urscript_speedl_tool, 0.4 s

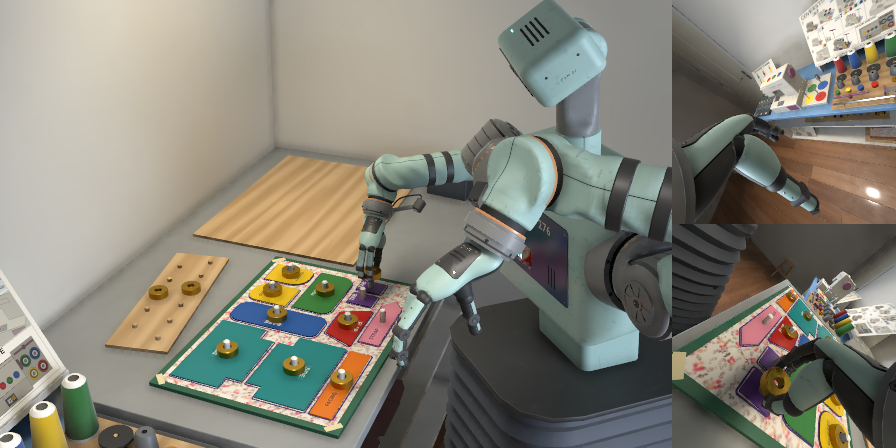R 74 834 1465, 0 100 0, -44 0 -90, 34, tips 13 15 104, 20 61 105, 6 61 105. L 108 491 716, 1 100 0, 87 0 49, 81, tips 13 10 103, 18 -89 104, 3 -90 105. Base. Camera 885, 0 44 90, 100 0 0

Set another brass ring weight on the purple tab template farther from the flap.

speedl(in_tool([0.000, 0.000, 0.062, 0.00, 0.00, 0.00]), a=5) # right
rq_move(194) # right
set_thumb([0.000, 0.000, 0.000]) # right
set_index([0.000, 0.000, 0.000]) # right
set_middle([0.000, 0.000, 0.000]) # right
speedl(in_tool([0.000, 0.000, 0.000, 0.00, 0.00, 0.00]), a=5) # left
rq_move(0) # left
set_thumb([0.000, 0.000, 0.000]) # left
set_index([0.000, 0.000, 0.000]) # left
set_middle([0.000, 0.000, 0.000]) # left
set_base([0.000, 0.000, 0.000])
